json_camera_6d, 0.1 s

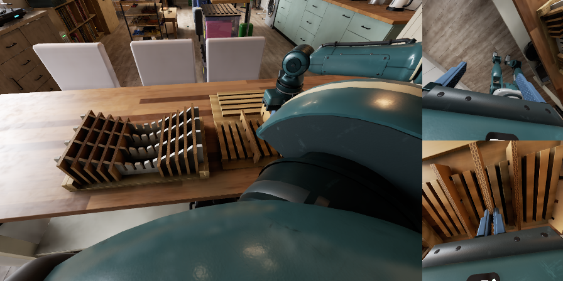R 216 -60 568, 0 66 75, 99 -9 7, 7. L -377 151 96, 0 66 75, 70 -54 47, 110. Base. Head -46 49. Camera 466, 0 -66 -75
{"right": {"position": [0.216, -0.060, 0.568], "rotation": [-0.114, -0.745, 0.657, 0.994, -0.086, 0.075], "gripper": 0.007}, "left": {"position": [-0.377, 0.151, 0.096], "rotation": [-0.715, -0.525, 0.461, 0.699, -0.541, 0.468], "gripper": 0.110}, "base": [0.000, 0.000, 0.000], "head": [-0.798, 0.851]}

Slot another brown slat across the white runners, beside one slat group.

{"right": {"position": [0.192, -0.078, 0.541], "rotation": [-0.113, -0.744, 0.658, 0.994, -0.086, 0.074], "gripper": 0.000}, "left": {"position": [-0.377, 0.151, 0.096], "rotation": [-0.715, -0.526, 0.461, 0.699, -0.541, 0.468], "gripper": 0.110}, "base": [0.000, 0.000, 0.000], "head": [-0.797, 0.851]}
